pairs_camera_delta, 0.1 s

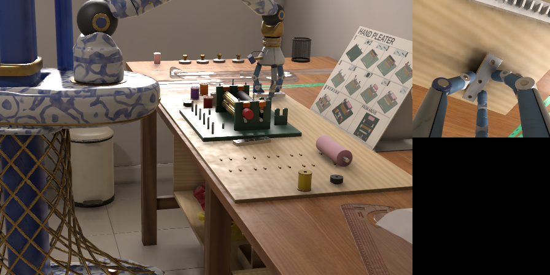R 209 -152 2263, -2 96 28, -17 -28 95, 34, tips 0 -20 149, 22 15 148, -23 16 148. Base. Camera 1338, 2 -96 -29

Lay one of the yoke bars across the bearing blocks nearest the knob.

position x=-3 y=-22 z=-26 rotation rx=+0.0 ry=-0.2 rz=-0.1 grip=-15 thumb thumb_x=+0 thumb_y=+13 thumb_z=-6 index index_x=-4 index_y=-9 index_z=-3 middle middle_x=+4 middle_y=-8 middle_z=-2
